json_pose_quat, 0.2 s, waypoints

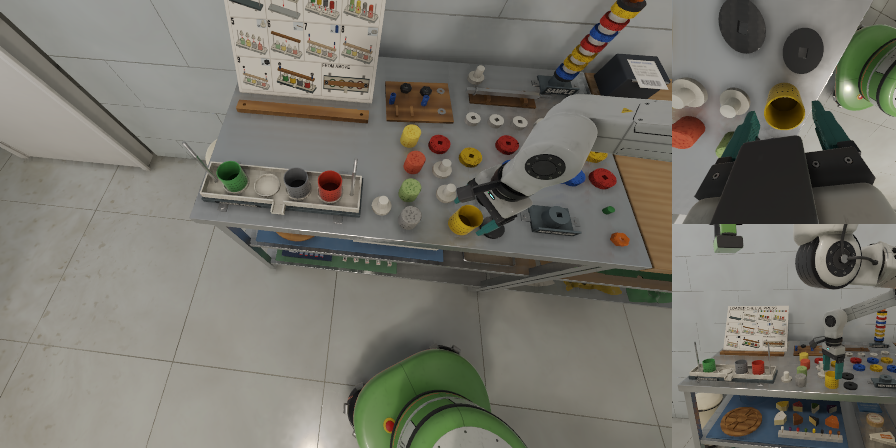R 572 -205 66, 0 0 -100, -100 1 0, 76. Base. Head -24 69. Camera 493 172 582, 33 -15 -93, -41 -91 0
{"arm": {"position": [0.572, -0.205, 0.066], "rotation": [0.001, 0.704, -0.710, -0.001], "gripper": 0.076}, "base": [0.000, 0.000, 0.000], "head": [-0.419, 1.200]}

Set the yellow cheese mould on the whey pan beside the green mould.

{"arm": {"position": [0.572, -0.205, 0.052], "gripper": 0.052}}
